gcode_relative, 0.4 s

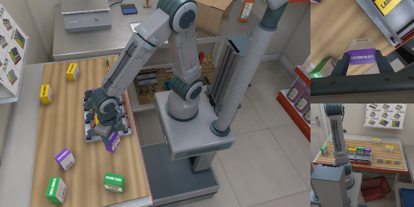R 410 138 131, 0 0 -100, -61 -79 0, 55. Base. Camera 379 640 918, -18 -62 -77, -97 23 4

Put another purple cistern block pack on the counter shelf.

G91 G1 X-0.1 Y-77.0 Z67.4 A0.2 B0.1 C11.5 S45.1
